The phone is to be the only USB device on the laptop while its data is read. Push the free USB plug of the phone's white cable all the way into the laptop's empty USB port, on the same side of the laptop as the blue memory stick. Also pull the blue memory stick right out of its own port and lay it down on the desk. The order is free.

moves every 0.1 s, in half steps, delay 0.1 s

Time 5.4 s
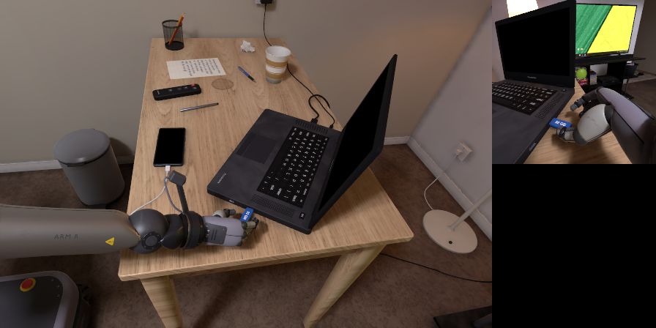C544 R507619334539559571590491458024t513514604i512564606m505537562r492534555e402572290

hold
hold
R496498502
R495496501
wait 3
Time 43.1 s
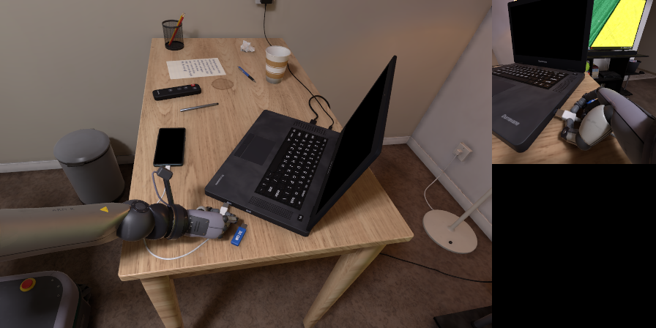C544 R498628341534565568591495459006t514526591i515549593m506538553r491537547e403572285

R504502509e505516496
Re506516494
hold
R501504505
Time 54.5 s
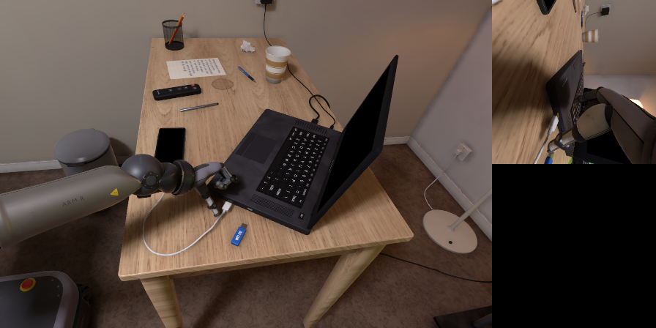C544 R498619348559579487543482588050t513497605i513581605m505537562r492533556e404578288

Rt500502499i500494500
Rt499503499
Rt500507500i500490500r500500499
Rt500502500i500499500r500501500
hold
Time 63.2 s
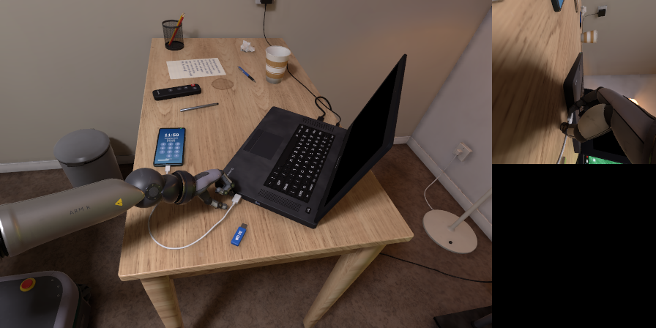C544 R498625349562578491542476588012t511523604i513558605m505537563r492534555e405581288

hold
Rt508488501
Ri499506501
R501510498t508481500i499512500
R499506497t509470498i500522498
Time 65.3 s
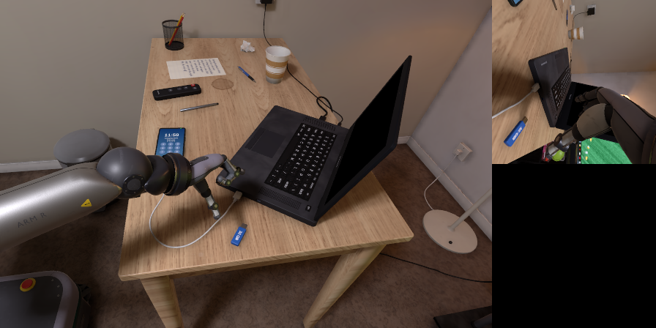C544 R500601335561579491543477587062t513489603i513589604m505537563r492534555e403571276

hold
hold
hold
hold
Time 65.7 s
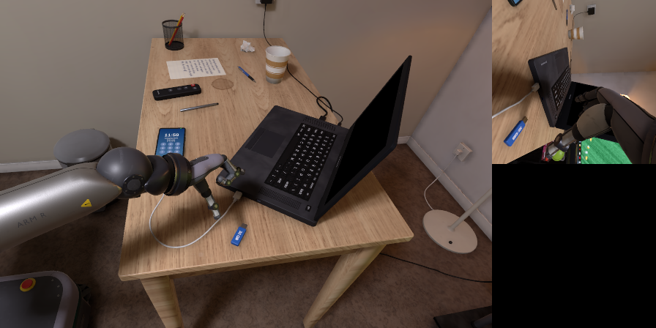C544 R500600335561579491543477587062t513489603i513589604m505537563r492534555e403571276

hold
R497498501
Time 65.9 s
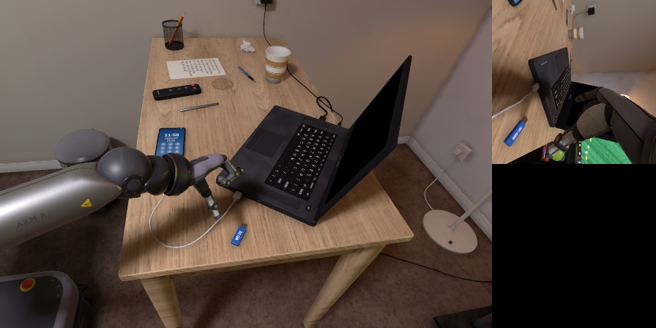C544 R500601335561579491543477587062t513489603i513589604m505537563r492534555e403571276

done
